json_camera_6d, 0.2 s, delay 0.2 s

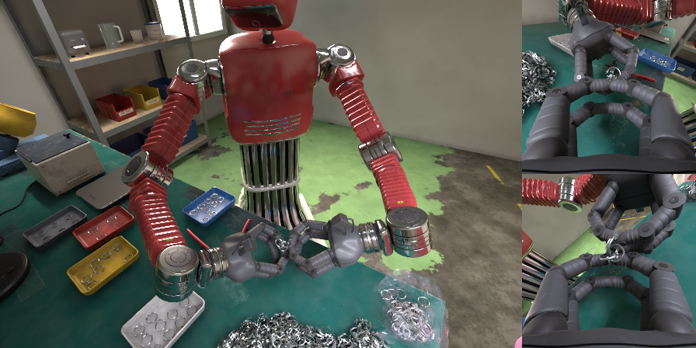R 46 165 590, 83 -4 55, 34 83 -45, 0, tips 18 -5 130, 18 8 131, -18 5 130, -18 -5 130. L 64 168 565, -92 25 31, 5 -69 72, 0, tips 18 8 131, 18 -7 131, -18 -5 129, -18 5 129. Camera 1207, -6 -81 -58
{"right": {"position": [0.046, 0.165, 0.590], "rotation": [0.438, -0.563, -0.701, 0.343, 0.825, -0.449], "gripper": 0.000, "thumb": [0.018, -0.005, 0.130], "index": [0.018, 0.008, 0.131], "middle": [-0.018, 0.005, 0.130], "ring": [-0.018, -0.005, 0.130]}, "left": {"position": [0.064, 0.168, 0.565], "rotation": [-0.393, -0.677, -0.623, 0.053, -0.693, 0.719], "gripper": 0.000, "thumb": [0.018, 0.008, 0.131], "index": [0.018, -0.007, 0.131], "middle": [-0.018, -0.005, 0.129], "ring": [-0.018, 0.005, 0.129]}}

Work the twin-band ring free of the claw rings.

{"right": {"position": [0.047, 0.165, 0.591], "rotation": [0.439, -0.564, -0.699, 0.342, 0.825, -0.451], "gripper": 0.000, "thumb": [0.018, 0.011, 0.117], "index": [0.018, -0.019, 0.106], "middle": [-0.018, -0.023, 0.106], "ring": [-0.018, 0.024, 0.106]}, "left": {"position": [0.064, 0.168, 0.565], "rotation": [-0.395, -0.674, -0.624, 0.050, -0.694, 0.719], "gripper": 0.000, "thumb": [0.018, -0.011, 0.116], "index": [0.018, 0.021, 0.107], "middle": [-0.018, 0.020, 0.108], "ring": [-0.018, -0.020, 0.108]}}
